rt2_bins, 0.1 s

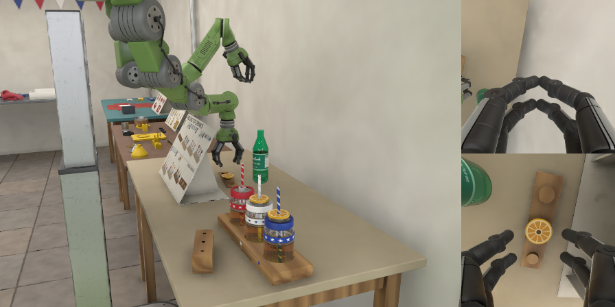R 459 182 81, 0 0 -100, -99 -10 0, 64, tips 19 -40 146, 18 40 147, -18 40 146, -18 -40 146. L 602 309 416, 51 13 -85, 83 21 52, 0, tips 18 7 146, 18 -6 146, -18 -9 146, -18 4 146. Base. Camera -51 -1370 543, 31 92 -25, 95 -32 -1

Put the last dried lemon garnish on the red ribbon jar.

0 128 128 121 128 128 128 125 128 128 128 128 128 128 128 128 128 128 128 128 128 128 128 128 128 128 255 128 128 128 128 128 128 128 128 128 128 128 128 128 128 128
